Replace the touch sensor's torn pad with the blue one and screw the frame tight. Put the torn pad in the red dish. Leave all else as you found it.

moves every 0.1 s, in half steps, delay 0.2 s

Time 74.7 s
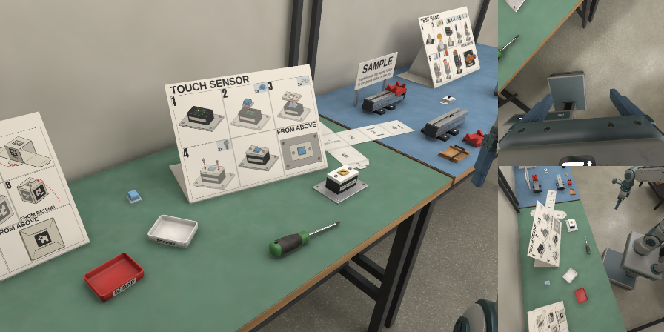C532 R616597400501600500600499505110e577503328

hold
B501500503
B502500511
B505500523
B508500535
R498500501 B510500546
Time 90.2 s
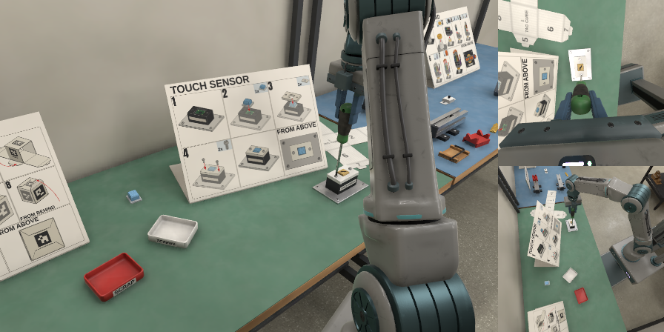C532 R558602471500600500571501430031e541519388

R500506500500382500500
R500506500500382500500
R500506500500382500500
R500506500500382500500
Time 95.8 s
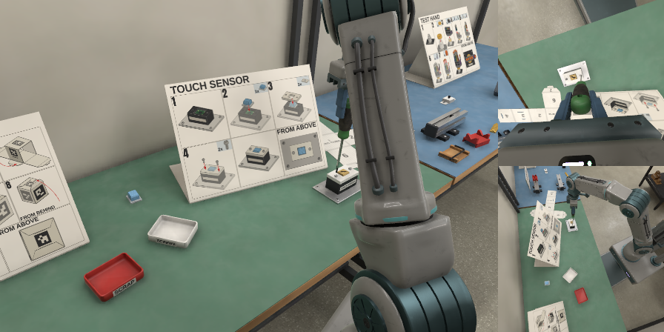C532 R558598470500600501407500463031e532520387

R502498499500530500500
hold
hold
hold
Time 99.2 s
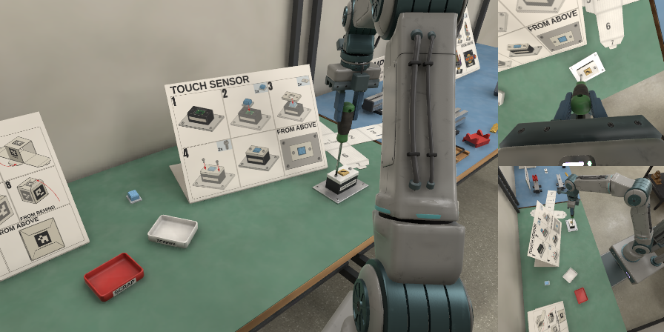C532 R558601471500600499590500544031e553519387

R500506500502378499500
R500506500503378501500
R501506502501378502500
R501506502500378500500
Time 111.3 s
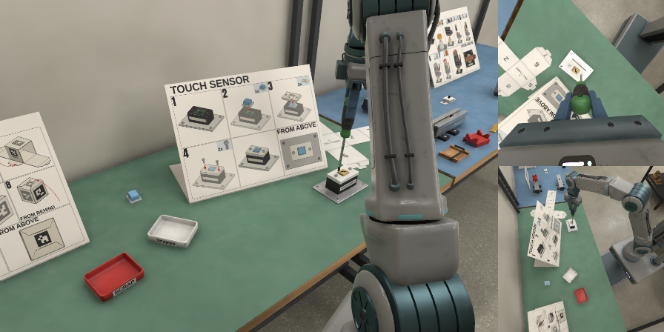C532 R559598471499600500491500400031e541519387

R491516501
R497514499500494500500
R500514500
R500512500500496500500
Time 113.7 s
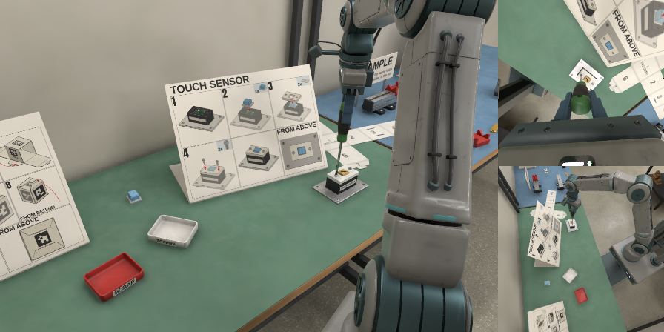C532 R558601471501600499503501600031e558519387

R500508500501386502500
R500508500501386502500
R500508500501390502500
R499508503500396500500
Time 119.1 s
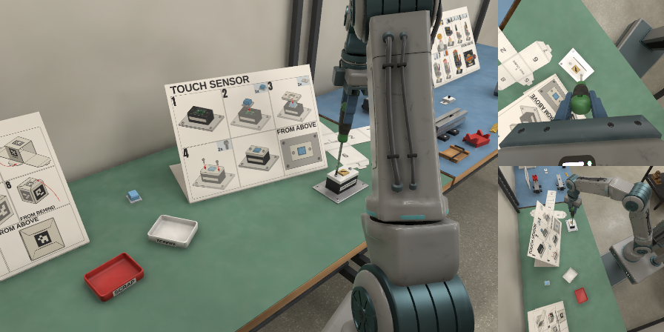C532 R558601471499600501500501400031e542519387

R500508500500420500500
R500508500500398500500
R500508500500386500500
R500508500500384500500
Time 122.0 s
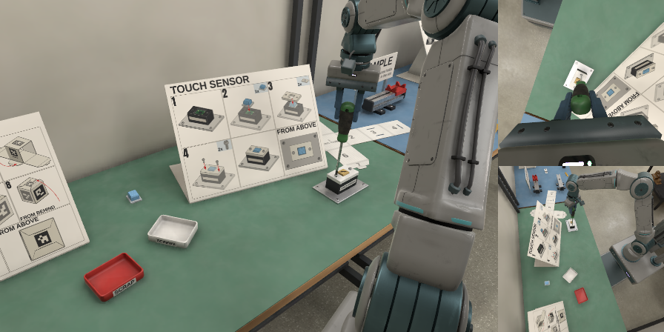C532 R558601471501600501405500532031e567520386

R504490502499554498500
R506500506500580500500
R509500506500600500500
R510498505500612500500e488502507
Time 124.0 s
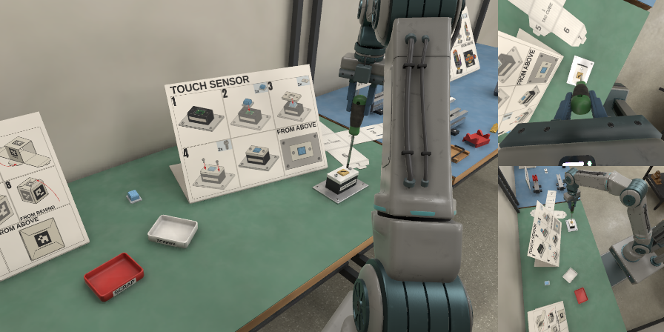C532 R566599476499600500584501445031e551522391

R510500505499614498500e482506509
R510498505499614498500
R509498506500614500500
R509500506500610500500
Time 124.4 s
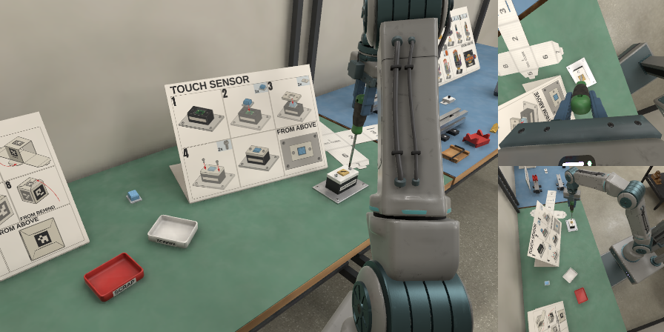C532 R568598477499600501518501402031e548523393

R508500505499602498500
R507500503499580498500
R504500502500554500500
R503498501500528500500
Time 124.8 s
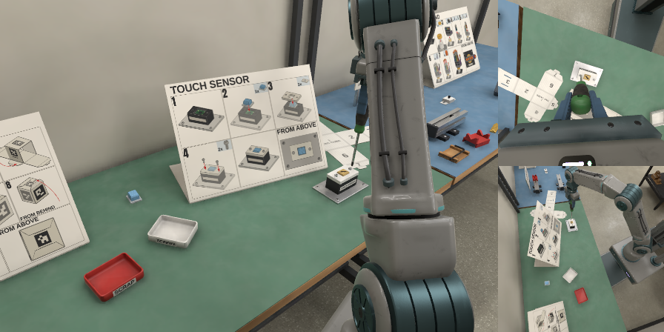C532 R570598479500600501444501417031e544525395

hold
hold
R500500500
hold
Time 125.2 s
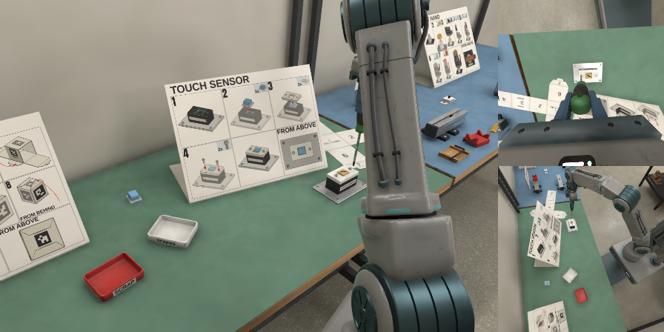C532 R571598479500600501425501434031e542526396

hold
R498504504500502500500
R494508506500506500500
R494510509500506500500
R494508506500504500500
R498510504
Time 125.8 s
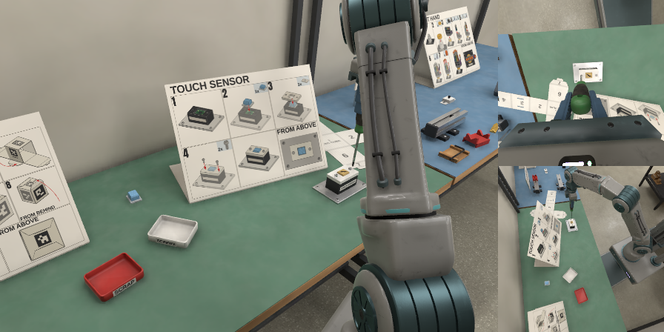C532 R570599479500600501424501435031e542526396

R498512501500502500500
R500512500
R500510500500496500500
R500510500500472500500
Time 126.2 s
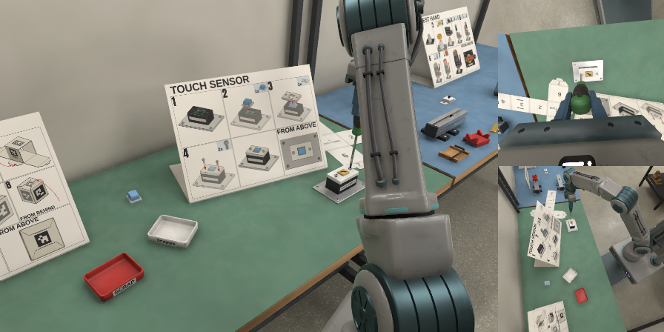C532 R569601480500600501423501437031e541527398

R500510500500444500500
R500510500500412500500
R500510500501390502500
R500510500501380502500
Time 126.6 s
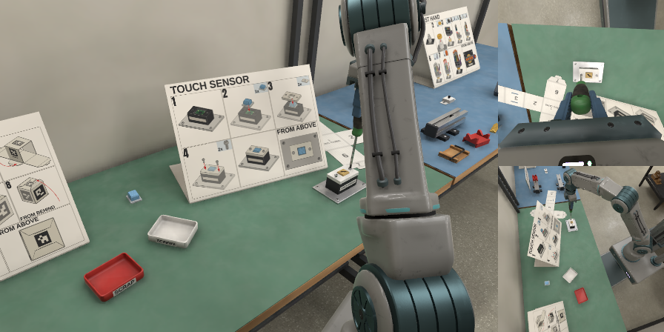C532 R569602480500600501436501424031e543527397

R500510500500378500500
R500510500500376500500
R501510502500376500500
R501508502501378502500
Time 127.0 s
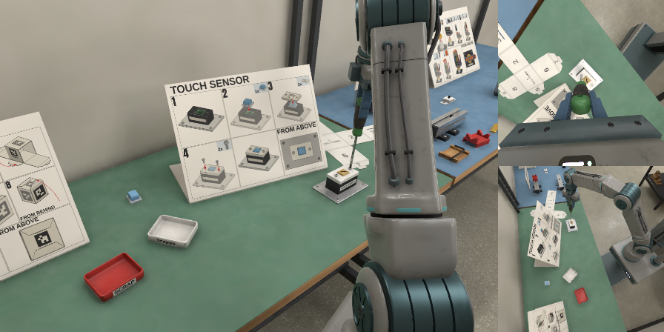C532 R569602480500600501510501400031e547526396

R501508502500378500500
R500508500500376500500
R500508500501376502500
R502508499501376502500e533500496
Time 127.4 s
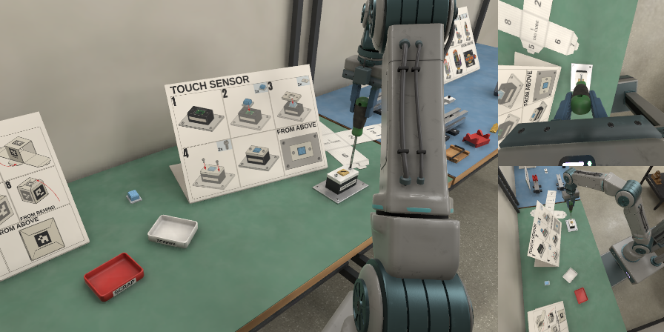C532 R569602480499600500582500442031e552526396

R500508500501378502500e533502496
R501508502500378500500
R501508502500376500500
R500508500503376501500
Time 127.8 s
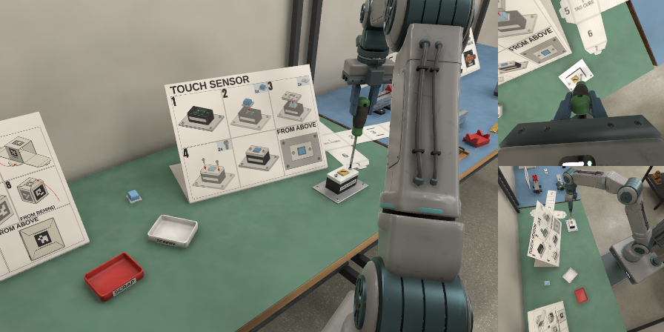C532 R569602480499600499597501524031e558526395

R502508499503376501500
R501508502503376501500
R501508502500378500500
R501508502500378500500
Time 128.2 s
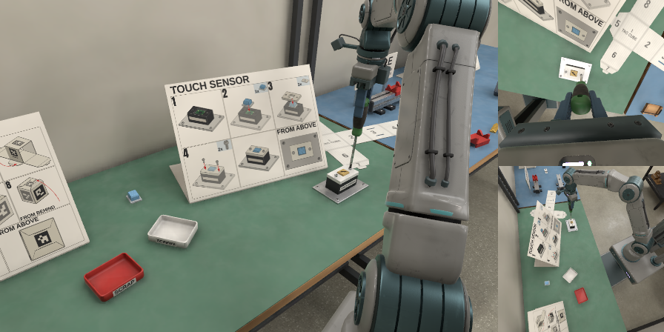C532 R569602480500600499545500589031e563526395

R501506502503376501500
R501506502503376501500
R501506502501378502500
R501506502503380501500e536508497
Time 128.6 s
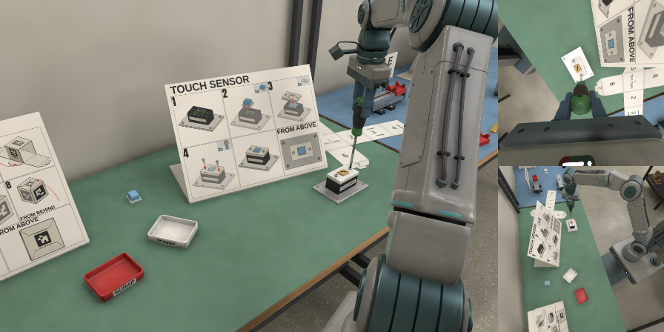C532 R569602480501600499462501592031e567527394

R500506500503386501500
R500506500501410502500
R501506502500438500500
R501506502500468500500
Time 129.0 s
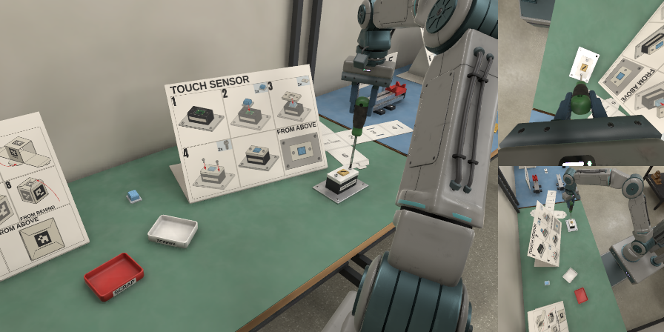C532 R569602480501600501403501526031e574529394

hold
hold
hold
R500496500500506500500
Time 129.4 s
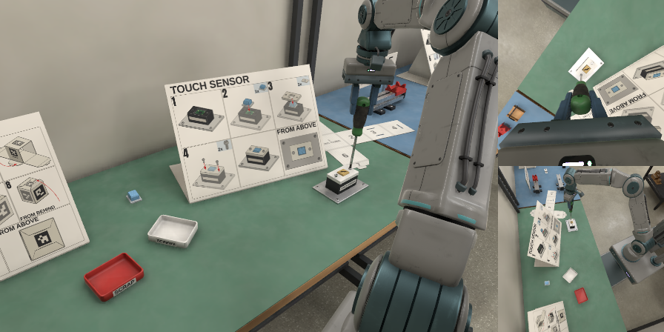C532 R569602481501600500400501506031e575529394

R500488500500516500500
R500486500502536499500
R501492497500558500500
R501498497500586500500
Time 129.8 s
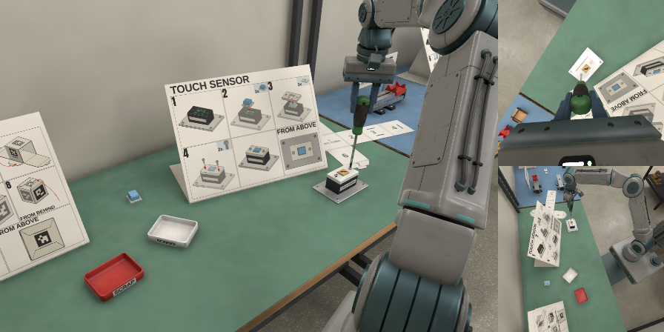C532 R569601481501600500401501514031e575529394

R500500500500606500500
R499498498499616498500
R499498498499620498500
R500498500500620500500
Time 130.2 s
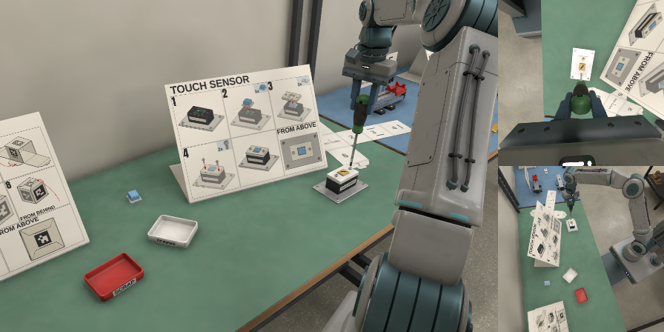C532 R570600480501600500429500570031e571527393

R500498500500620500500
R499498498500620500500
R499498498497620499500
R501498497497620499500e483498503
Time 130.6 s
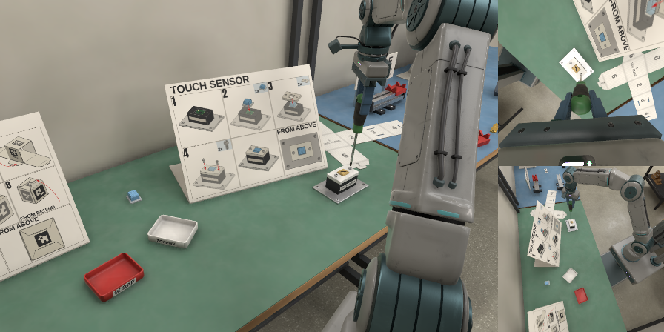C532 R569600480501600500505500600031e565526394

R502498499499620498500
R502498499500620500500
R499498498500620500500
R499498498500620500500
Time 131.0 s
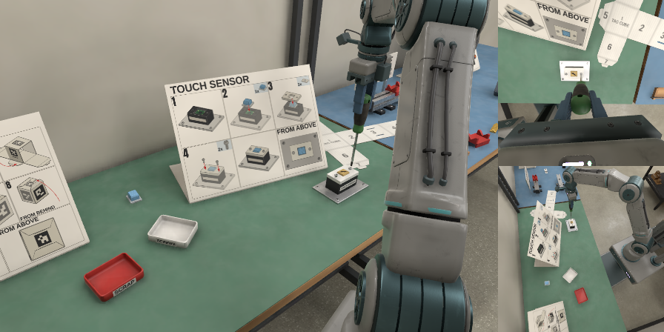C532 R569599480500600499585501553031e560525394

R500498500500620500500
R499498498500620500500
R499498498497620499500
R499498498497620499500
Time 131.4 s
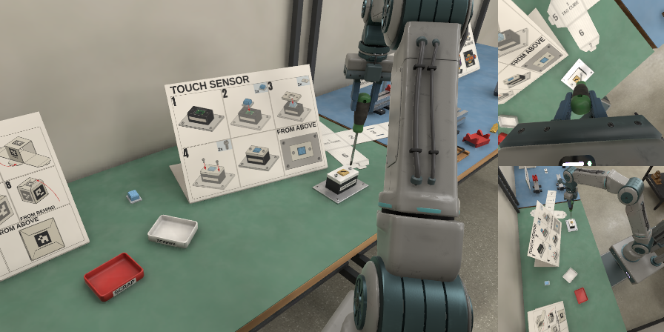C532 R569599480499600500598501482031e556524394

R500498500500620500500
R502500499500620500500
R501498497500620500500
R499498498499620498500e481502500
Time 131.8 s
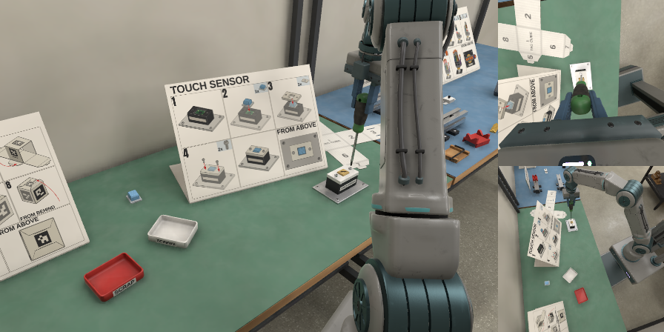C532 R569599480499600500551501414031e551524395

R499498498499620498500
R502498499500620500500
R500498500500620500500
R500498500500620500500
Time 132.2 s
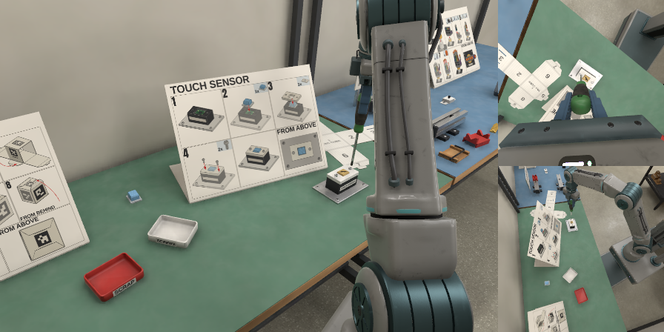C532 R569598479500600501469501405031e547525395

R500498500499620498500
R501498497499618498500
R499498498500610500500
R499498498500586500500
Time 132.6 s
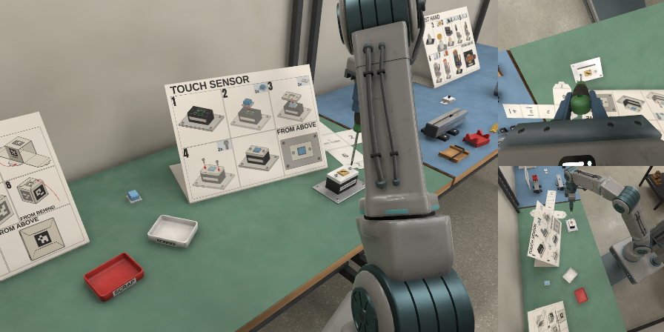C532 R569598479501600501408501460031e541526396

R500500500498558501500
R500500500498530501500
hold
hold
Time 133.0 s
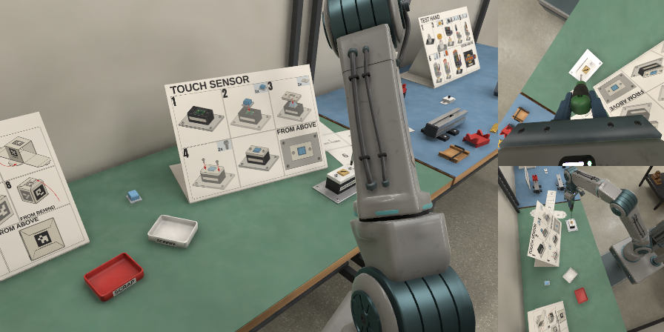C532 R569598479501600500401501514031e537527397

hold
hold
R501506506
R504512510502500499500
R503516508
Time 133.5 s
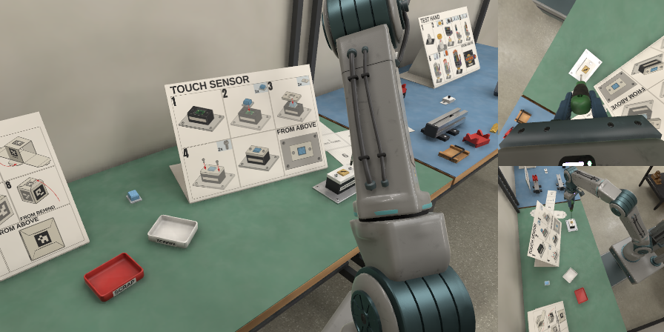C532 R569598479500600500401500515031e537528397

R501514502
R500512500
R500512500500496500500
R500508500500472500500
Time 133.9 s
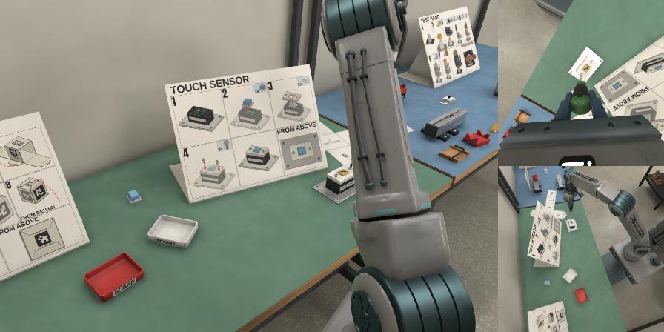C532 R570601480501600501401501515031e537529399

R500508500502444499500
R500508500500414500500
R501508502500392500500
R501508502500380500500
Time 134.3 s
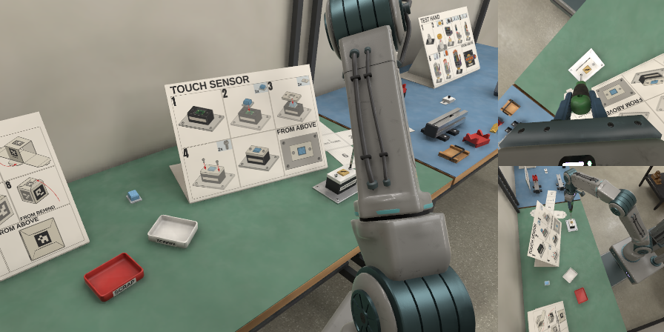C532 R569601480501600501401501490031e538528398

R500508500500378500500
R502508499500378500500
R502508499500376500500
R502506499500376500500
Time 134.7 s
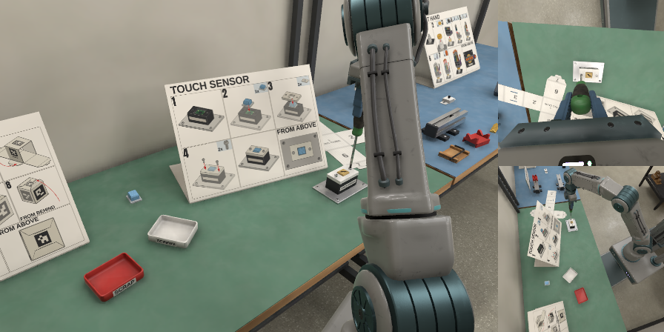C532 R569601480500600501440501420031e543527397

R500506500500378500500e533496496
R501506502500378500500
R503506501500378500500
R502506499500378500500
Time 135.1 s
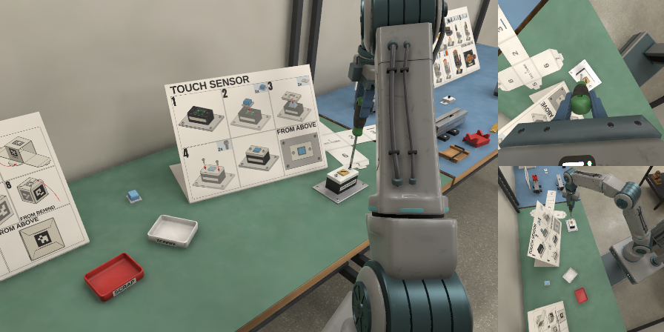C532 R569601480499600501522501402031e549526396

R502506499500376500500
R502506499500376500500
R502506499500378500500
R502506499500378500500
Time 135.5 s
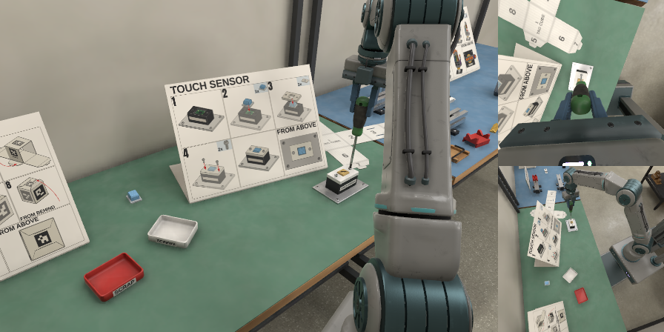C532 R569602480499600500588501453031e554526396

R502506499500378500500
R503506501500378500500
R502506499502376499500
R502506499502376499500
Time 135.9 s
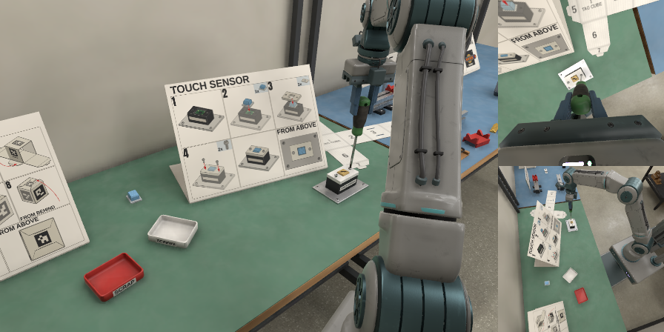C532 R570602480499600499594501535031e559526395

R503506501502378499500e529504498
R503506501500378500500
R503506501502378499500
R500506500502376499500
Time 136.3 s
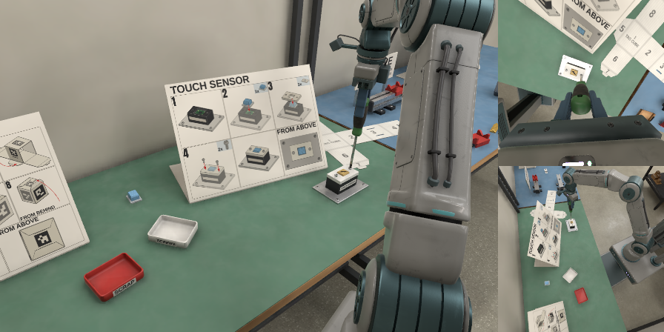C532 R570602480500600499535501594031e563526395

R501506502502376499500
R503506501500378500500
R503506501500378500500
R502506499502380499500
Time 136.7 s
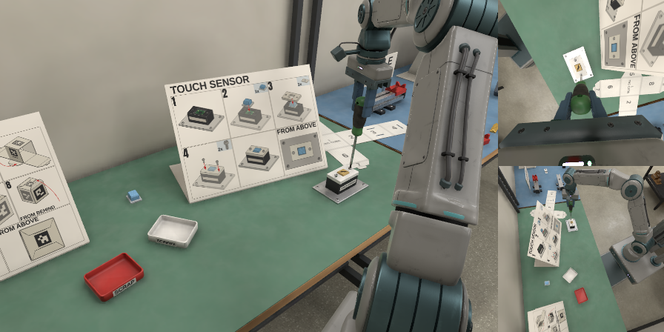C532 R570602480501600500443501582031e570527394

R503506501502386499500
R503506501500412500500
R503506501500440500500e523508500
R503506501502468499500
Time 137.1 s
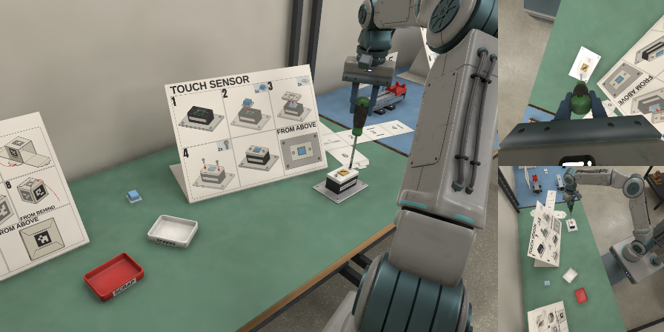C532 R570602480501600501403501525031e574528393

hold
R501506502
hold
R501504502
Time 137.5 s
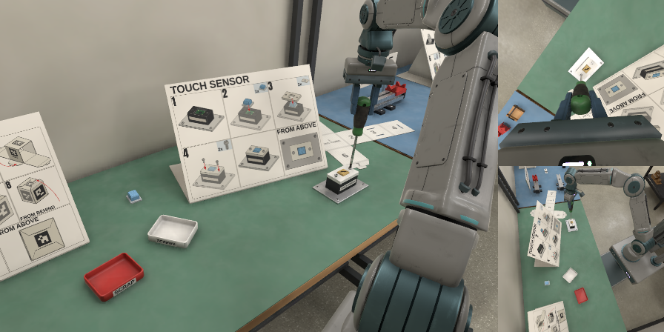C532 R570602480500600501400500506031e577529393

R503496501500506500500
R503488501500516500500
R502486499501534497500
R500490500501554497500
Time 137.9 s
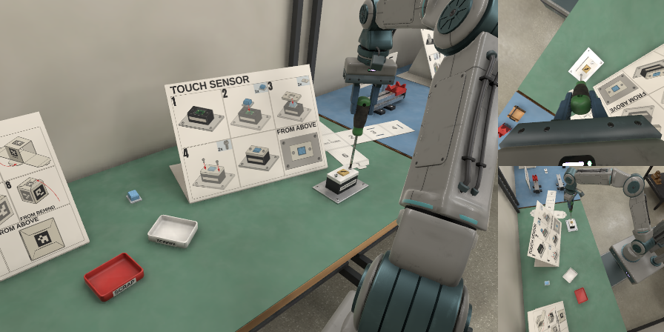C532 R570601481500600501400500509031e576529393

R498498501500580500500
R500500500498600501500
R501498497500610500500
R502496499500612500500
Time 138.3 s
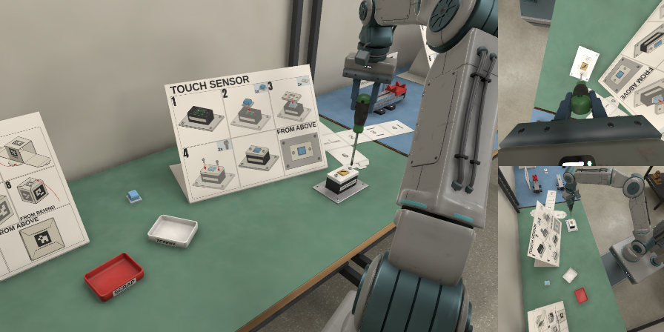C532 R570600481501600501414501551031e573528393

R502498499500614500500
R502498499497614499500
R500498500497614499500
R500496500499612498500
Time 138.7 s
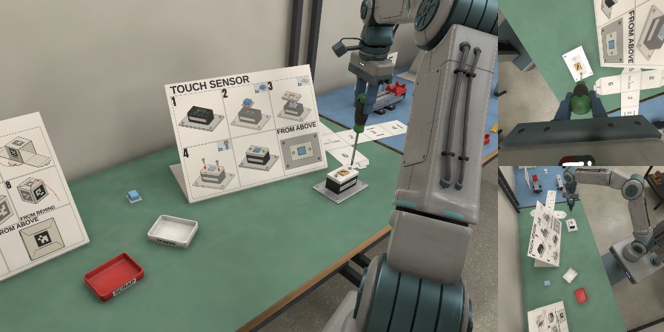C532 R570600480501600500477500597031e568526393

R502498499500612500500
R502498499500614500500
R502498499500614500500e485500502
R500498500499614498500
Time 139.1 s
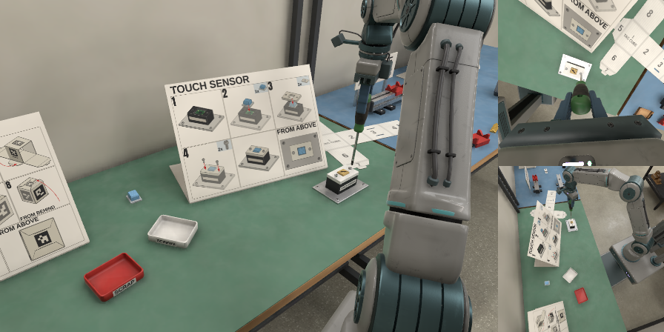C532 R570599480500600499554501584031e563526394

R500498500497614499500
R500498500498614501500
R500500500500614500500
R502498499500612500500
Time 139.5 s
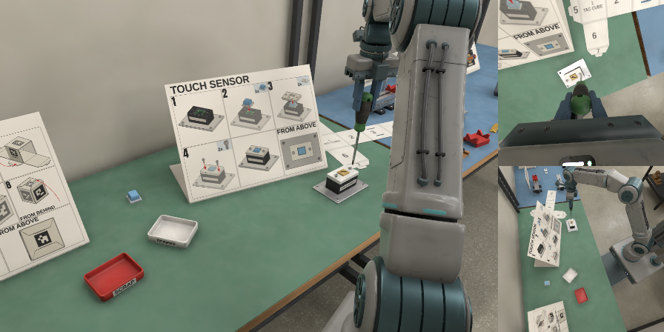C532 R570599480500600498598501520031e559526395

R502498499499612498500
R502498499499614498500
R500498500500614500500
R500498500500614500500
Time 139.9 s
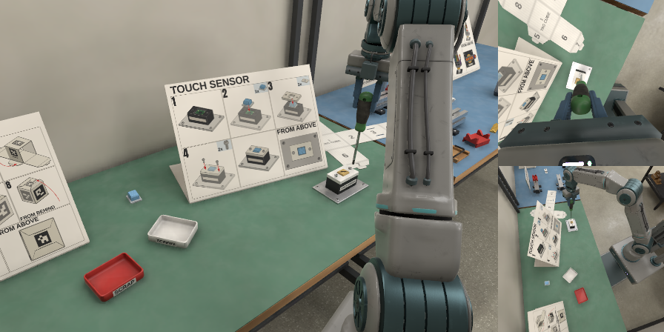C532 R571598480499600499582500443031e555525395

R503498501500610500500e487498501
R502498499500602500500
R502498499500580500500
R500498500500554500500
